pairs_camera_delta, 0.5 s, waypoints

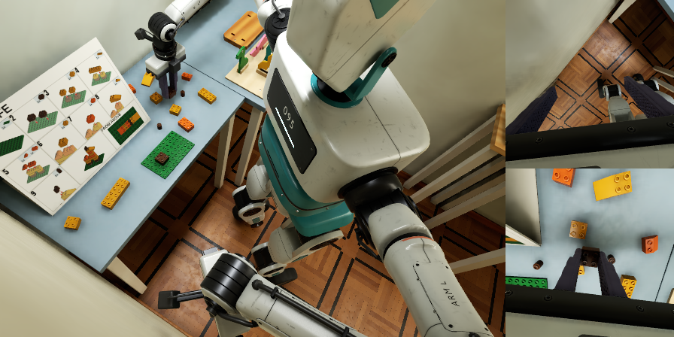R -290 -270 1093, -16 46 87, 57 -68 47, 30. L -70 271 637, -16 47 87, -33 -86 40, 128. Base. Camera 927, 16 -47 -87

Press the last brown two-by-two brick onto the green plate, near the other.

R: position x=+29 y=+129 z=-69 rotation rx=+0.5 ry=-1.2 rz=-3.1 grip=-10 | L: position x=+0 y=+0 z=+0 | base forward=+0 left=+0 turn_left=+0.0
